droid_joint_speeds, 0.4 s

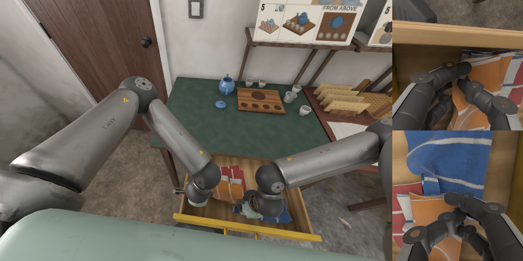R joints 84 35 -127 140 -67 -44 10, 286 -180 713, 17 0 -99, -99 0 -17, 0, tips 0 2 141, 23 -7 143, 0 18 148, -23 -4 143. L joints 87 -1 -124 124 -69 -29 34, 298 20 708, 18 0 -98, 98 1 18, 0, tips 0 9 145, 23 7 143, 0 -9 149, -23 3 144. Torso joints 662. Base. Camera 129 9 1383, 62 8 -78, 13 -99 0

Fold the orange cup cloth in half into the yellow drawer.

[0.00, -0.02, 0.01, -0.02, -0.01, 0.01, 0.01, 1.00, 0.000, 0.000, 0.000, 0.000, 0.000, 0.000, 0.000, 0.000, 0.000, 0.000, 0.000, 0.000, 0.00, 0.01, 0.00, 0.01, 0.00, 0.00, -0.01, 1.00, 0.000, 0.000, 0.000, 0.000, 0.000, 0.000, 0.000, 0.000, 0.000, 0.000, 0.000, 0.000, 0.000, 0.000, 0.000, 0.000]
